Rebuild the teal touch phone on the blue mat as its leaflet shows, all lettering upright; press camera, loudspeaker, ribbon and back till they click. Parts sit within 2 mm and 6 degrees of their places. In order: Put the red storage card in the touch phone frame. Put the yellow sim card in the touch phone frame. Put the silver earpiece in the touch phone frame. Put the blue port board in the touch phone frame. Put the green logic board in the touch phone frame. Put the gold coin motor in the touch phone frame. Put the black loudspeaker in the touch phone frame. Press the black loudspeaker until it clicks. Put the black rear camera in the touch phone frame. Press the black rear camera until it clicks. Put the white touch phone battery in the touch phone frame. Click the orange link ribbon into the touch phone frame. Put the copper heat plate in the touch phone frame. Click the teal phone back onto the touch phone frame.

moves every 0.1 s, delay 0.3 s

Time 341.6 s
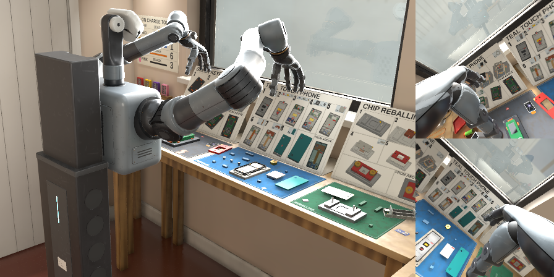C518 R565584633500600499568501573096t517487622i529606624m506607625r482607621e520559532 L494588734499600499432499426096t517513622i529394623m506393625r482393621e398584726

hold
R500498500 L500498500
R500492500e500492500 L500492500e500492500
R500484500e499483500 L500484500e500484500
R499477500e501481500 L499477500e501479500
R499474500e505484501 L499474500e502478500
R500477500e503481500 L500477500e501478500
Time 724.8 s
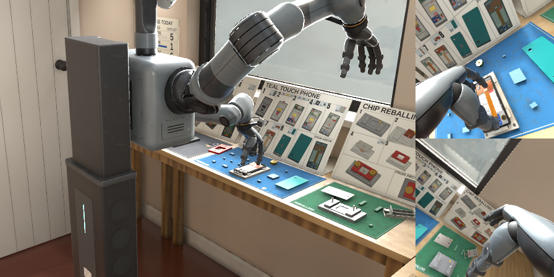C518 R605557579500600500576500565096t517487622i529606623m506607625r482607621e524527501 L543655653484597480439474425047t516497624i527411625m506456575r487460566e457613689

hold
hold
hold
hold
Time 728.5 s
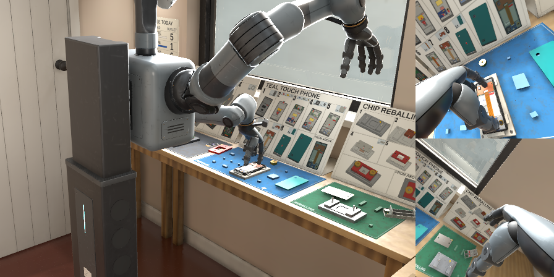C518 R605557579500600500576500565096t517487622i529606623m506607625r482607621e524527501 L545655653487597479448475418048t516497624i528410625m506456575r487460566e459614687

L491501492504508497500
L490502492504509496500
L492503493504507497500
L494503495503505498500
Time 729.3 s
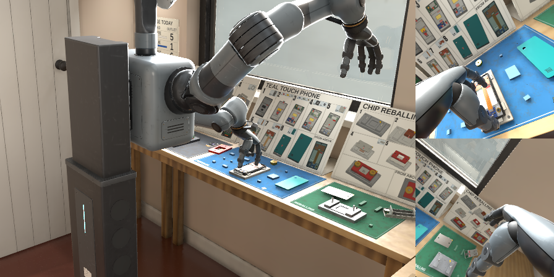C518 R605557579500600500576500565096t517487622i529606623m506607625r482607621e524527501 L540655649490599488435484425048t516497624i528410624m506456575r487460566e456614689

hold
hold
L499500500
L499501501
L499501501501500500500
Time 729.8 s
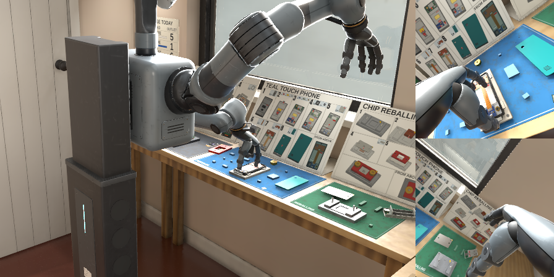C518 R605557579500600500576500565096t517487622i529606623m506607625r482607621e524527501 L540656649490599488435484426048t516497624i528410624m506456575r487460566e455615689

L499501501
hold
L500501500i500500501
hold
L500500500
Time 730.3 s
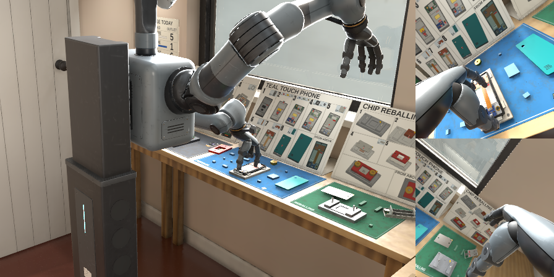C518 R605557579500600500576500565096t517487622i529606623m506607625r482607621e524527501 L540657649490599489435485426048t516497624i528410624m506456575r487460566e455615689

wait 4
Li500499499
hold
hold
L500500501
hold
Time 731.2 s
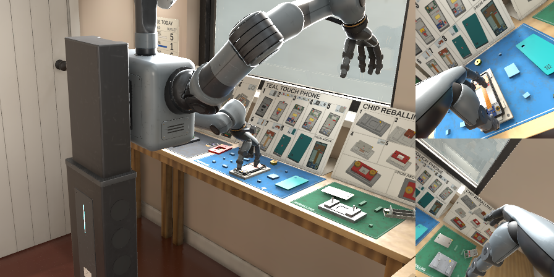C518 R605557579500600500576500565096t517487622i529606623m506607625r482607621e524527501 L540657649490599489435485426047t516497624i527410625m506456575r487460566e455615689

L501500501
hold
L501500501
L501500501
Li500500501
L500500501
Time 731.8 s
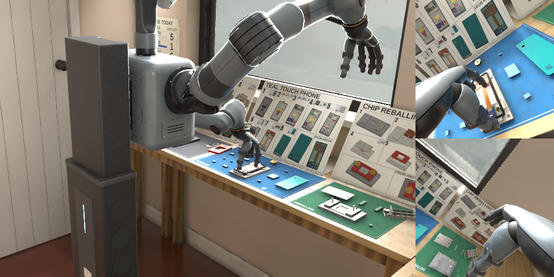C518 R605557579500600500576500565096t517487622i529606623m506607625r482607621e524527501 L540657649490599489435485426048t516497624i528410625m506456575r487460566e455615689

hold
hold
L500500500i500500499
Lt500502499i500499499
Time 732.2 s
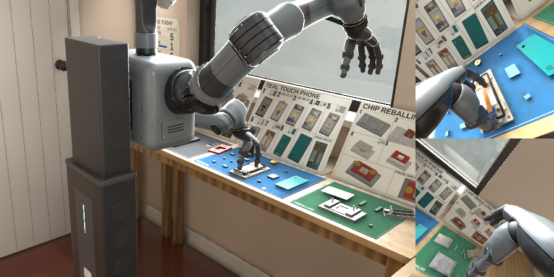C518 R605557579500600500576500565096t517487622i529606623m506607625r482607621e524527501 L540657650490599489435485426048t516497624i528410625m506456575r487460566e455614689

L499499500t501498497i500504494
L499498499t501492491i500510487
L499496500t500488487i499510489
L499495500500500499500t500487496i499508500m500500499r500500499
L500493503502500498500t500502498i500500497m500500501r500500501
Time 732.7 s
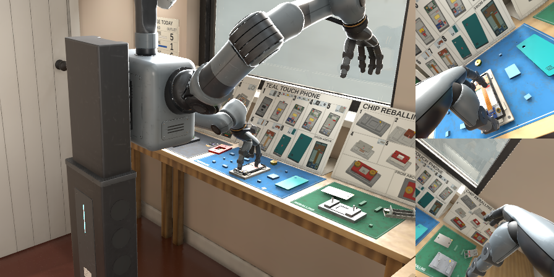C518 R606557579500600500576500565096t517487622i529606623m506607625r482607621e524527501 L540657650490599489435485426047t517497623i527412623m506456575r487460566e455614689

L500491505503500497500t500500495i500500495r500500501
L500489508505500496500t501495499i500506498m500500499r500500499
L500489510506500494500t500503500i500498500m500500499r500500499
L500492508505500495500t500501499i500499500r500499500
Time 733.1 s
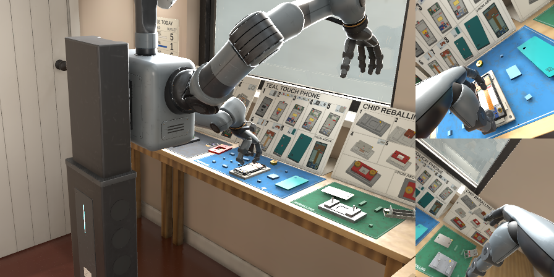C518 R605557579500600500576500565096t517487622i529606623m506607625r482607621e524527501 L540655650491599490435487425029t517485615i527423615m506456574r487460566e455614689

L500495506504500496500t500493497i500506496m500500499r500500499
L501497504t501482495i499516493m500500497r500500497
Lt500501497i500498498m500500501r500500501
Li501491501
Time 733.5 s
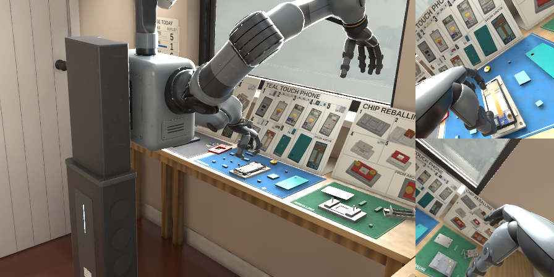C518 R605557579500600500576500565096t517487622i529606623m506607625r482607621e524527501 L540650654498600498434497425031t517486612i527422612m506456574r487460566e454612692

hold
hold
Lt500503502i500497503
Lt500506509i501491511
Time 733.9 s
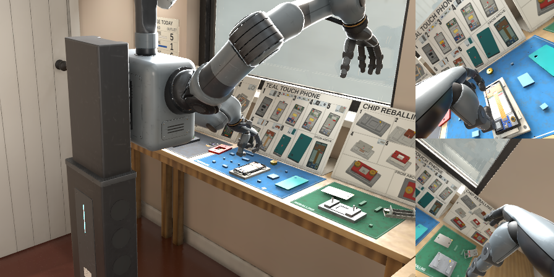C518 R605557579500600500576500565096t517487622i529606623m506607625r482607621e524527501 L541650655500600500434500425024t518481608i527426609m506456574r487460566e453612692

Lt499516514i501482515
Lt500522511i502478510
Lt500521504i501487503
Li500493499
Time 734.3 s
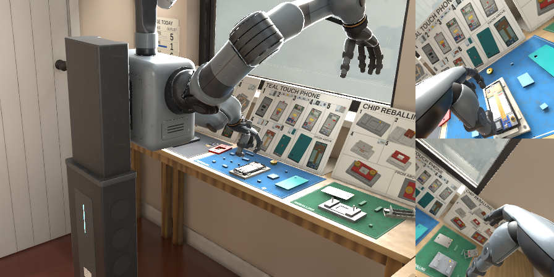C518 R605557579500600500576500565096t517487622i529606623m506607625r482607621e524527501 L541650655500600500434500425033t517487612i527418614m506456575r487460567e453612692

hold
hold
hold
hold
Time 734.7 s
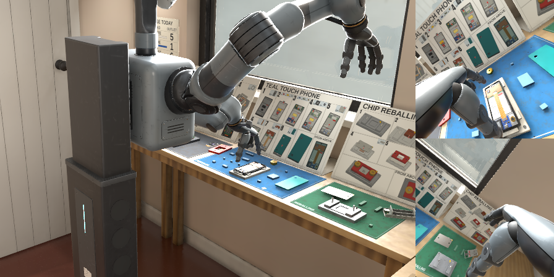C518 R605557579500600500576500565096t517487622i529606623m506607625r482607621e524527501 L541650655500600500434500425068t517511622i529397624m506456575r487460567e453612692

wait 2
L506500497500506500500t500490502i499508502
L513501493501515500500t500484502i499513502
L521502488501524500500t500483501i499515501e507487506
L528503484500531500500t500488500i499510499e510484507
L531502481500535500500t500489500i499509499e512484505
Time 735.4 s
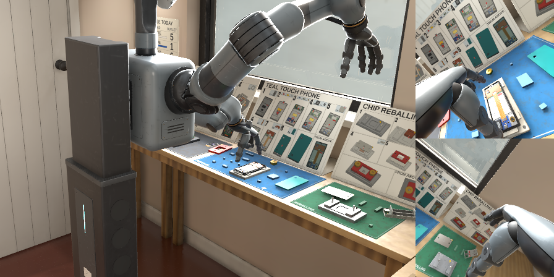C518 R605557579500600500576500565096t517487622i529606623m506607625r482607621e524527501 L542650654500600499432499427068t517511622i529397624m506456575r487460567e454612692

L531501481500536500500t500491500i499511500e514484503
L531500481499537499500t500486499i499508500m500500499r500500499e517483501
L531500480499537499500t500499500i500501500m500500501r500501500e520482499
L531500480499536500500t500501500i500503500m500500501r500501500
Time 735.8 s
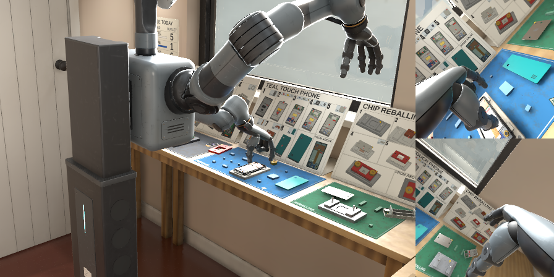C518 R605557579500600500576500565096t517487622i529606623m506607625r482607621e524527501 L553651648499600501407499462041t517492624i527413625m506456575r487460567e458606694

L530500481499535500500t501489499i499517498m500500498r500500498
L528502481499534499500t500501500i500502500m500500499r500499500
L525504482500532499500
L519503486500524499500m500500501r500500501
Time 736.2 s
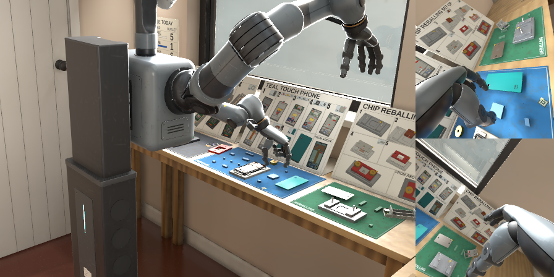C518 R605557579500600500576500565096t517487622i529606623m506607625r482607621e524528501 L566651640499600501401499515030t517485623i527420625m506456575r487460567e468597694

L513502491499515500500
L506501496499507500500
hold
hold
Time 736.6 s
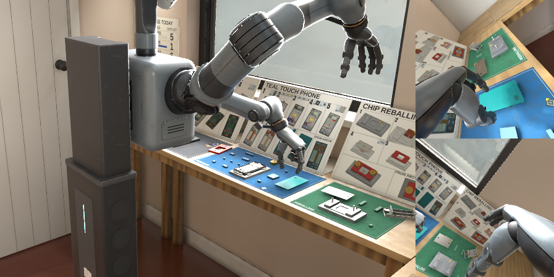C518 R606557579500600500576500565096t517487622i529606623m506607625r482607621e524528501 L577653633500600501418500557029t517485623i526423625m506456574r487459567e480590687

hold
L500503498
L500507496
L499511494500501500500
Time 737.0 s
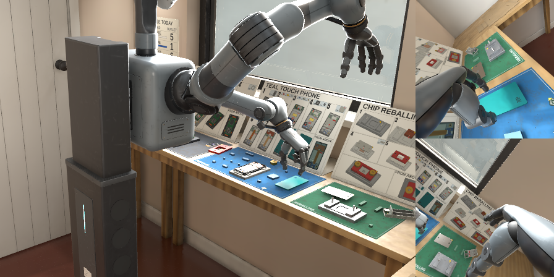C518 R605557579500600500576500565096t517487622i529606623m506607625r482607621e524528501 L579653632500600500422500562030t517486623i526422625m506456575r487460567e481590685

L499513494
L499512496
L500508498
L500503499
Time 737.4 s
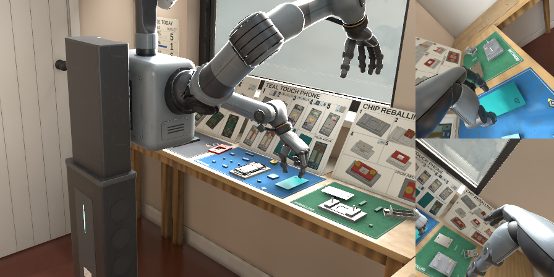C518 R606557579500600500576500565096t517487622i529606623m506607625r482607621e525528501 L579656630500600500422500562030t517486623i526422625m506456575r487460567e482591684

hold
hold
hold
L500500500
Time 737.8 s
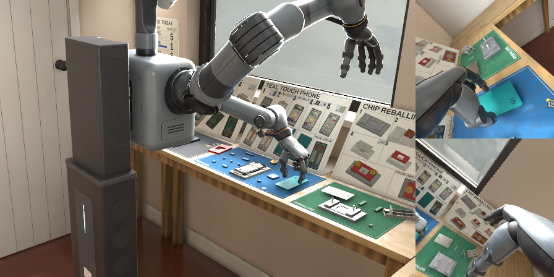C518 R606557579500600500576500565096t517487622i529606623m506607625r482607621e525528501 L579659629500600500422500563030t517486623i526422625m506456575r487460567e482593683

L500501500
hold
L500502500
hold
L499502500
hold
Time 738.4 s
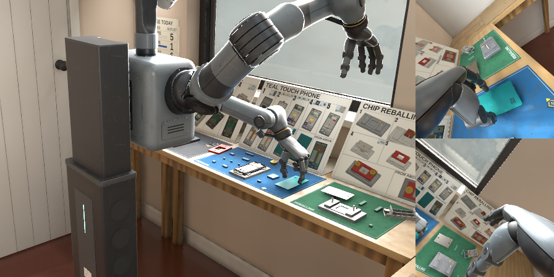C518 R605557579500600500576500565096t517487622i529606623m506607625r482607621e525528501 L579660629500600500422500563030t517486623i526422625m506456575r487460567e482593683

L500501500
L500501500
L500502500
L500502500
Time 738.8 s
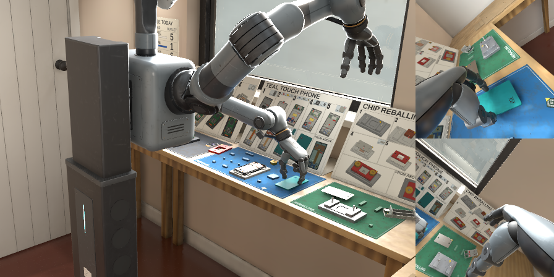C518 R605557579500600500576500565096t517487622i529606623m506607625r482607621e525528501 L579660629500600500422500563030t517486623i526422625m506456575r487460567e482594682

L500502500
hold
L500500500
hold
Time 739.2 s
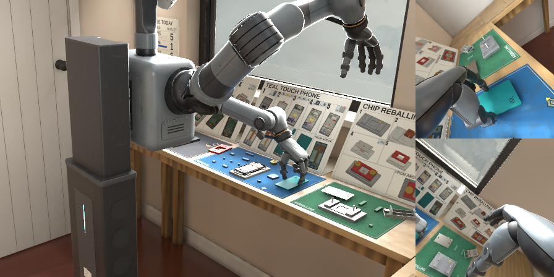C518 R605557579500600500576500565096t517487622i529606623m506607625r482607621e525528501 L579661629500600500422500563030t517486623i526422625m506456575r487460567e482594682

hold
Lt500499500i500499500
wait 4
Lt500497500i500502500
Lt500495500i500505500
hold
Lt500495500i500505500
Li500505500
Lt500496500i500505500
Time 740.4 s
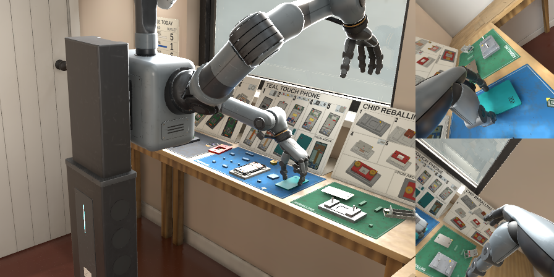C518 R605557579500600500576500565096t517487622i529606623m506607625r482607621e525528501 L579661629500600500422500563028t517484624i526423625m506456575r487460567e482594682

Lt500496500i500505500
L499502501t500499500i500502500
Lt500495499i499506499m500500499r500500499
Lt500492499i499508498m500500497r500500497
hold
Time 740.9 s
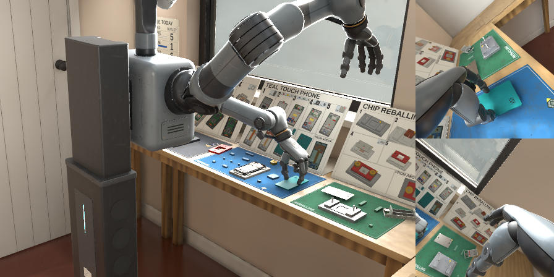C518 R605557579500600500576500565096t517487622i529606623m506607625r482607621e525528501 L579661629500600499422501563022t517480624i526427625m506456575r487460567e482594682

Lm500500497r500500497
Lm500500497r500500497
Lm500500497r500500497
Lm500500497r500500497
hold
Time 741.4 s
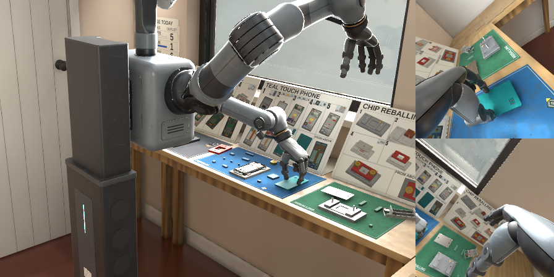C518 R605557579500600500576500565096t517487622i529606623m506607625r482607621e525528501 L579661629500600499422500563022t516480624i526427625m506456572r487460563e482594682

Lm500500497r500499497
hold
Lm500500497
Lr500499499
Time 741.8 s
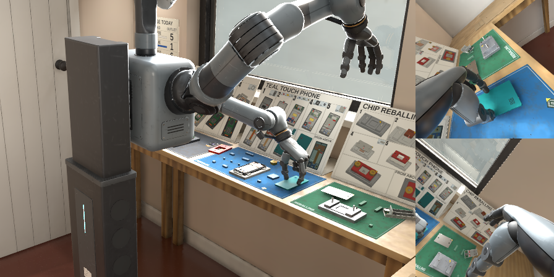C518 R605557579500600500576500565096t517487622i529606623m506607625r482607621e525528501 L579661629500600499422500563022t516480624i526427625m506456568r487460559e482594682

L499500500
L499498499m500499499r500499499
L500496499
L500493500
L500491500
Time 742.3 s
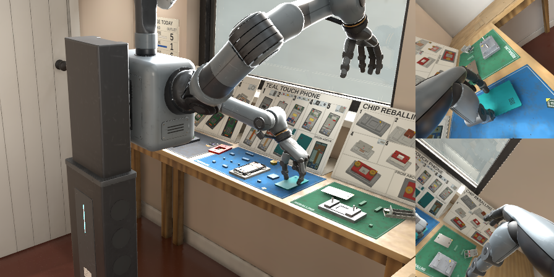C518 R605557579500600500576500565096t517487622i529606623m506607625r482607621e525528501 L579661629500600500422500563022t516480624i526427625m506456564r487458557e482594682

L500490500
L500489500
L500490500
L500494500
